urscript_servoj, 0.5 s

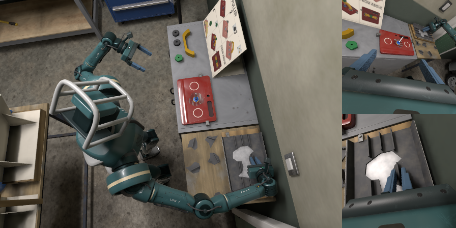R joints 65 39 -59 40 -72 78 -84, 615 -316 39, 18 63 -75, 96 -27 0, 13. L joints -36 46 71 139 -68 79 -8, 294 331 249, 62 -59 -52, -53 -80 28, 110. Torso joints 454. Base. Camera 285 -350 1269, 2 33 -94, 93 -36 -11
servoj([1.1322, 0.6865, -1.0231, 0.7026, -1.2654, 1.3569, -1.4652]) # right
rq_move(224) # right
servoj([-0.6317, 0.7973, 1.2386, 2.4199, -1.1797, 1.3836, -0.1357]) # left
rq_move(0) # left
set_torso([0.454])
set_base([0.000, 0.000, 0.0000])

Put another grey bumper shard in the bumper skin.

servoj([1.1337, 0.6888, -1.0222, 0.7079, -1.2649, 1.3581, -1.4621]) # right
rq_move(191) # right
set_base([0.000, 0.000, -0.0001])
